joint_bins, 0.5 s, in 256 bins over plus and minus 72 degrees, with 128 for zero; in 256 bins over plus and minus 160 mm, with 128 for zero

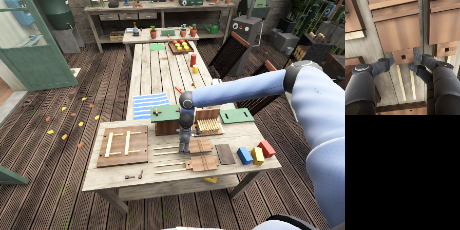R joints 80 35 -110 109 -68 -15 -4, 625 -139 39, -2 0 -100, -98 22 2, 38, tips 0 -30 176, 15 35 178, -15 27 177. Torso joints 829. Base. Camera 137 -15 865, 67 -7 -73, -11 -99 0

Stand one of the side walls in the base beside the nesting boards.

138 138 132 140 120 134 130 31 128 132 127 128 124 126 128 124 127 128 128 128 128
